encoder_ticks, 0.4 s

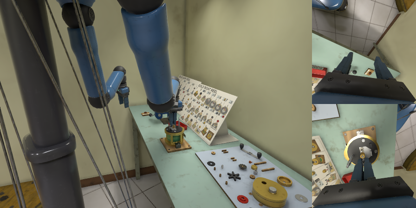R joints -40 28 69 0 -96 -28, 480 118 123, 0 0 -100, -93 37 0, 8. L joints 43 7 105 0 -104 -45, 389 504 163, 11 10 -99, 2 99 10, 64. Torso joints 787. Base. Camera -166 -581 527, 58 76 -30, 79 -61 -3
1594,2362,2833,2049,951,1728,8,2537,2132,3245,2047,862,1541,64,787,0,0,2048

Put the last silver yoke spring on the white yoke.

1594,2362,2844,2049,941,1728,14,2537,2132,3245,2047,862,1541,64,787,0,0,2048
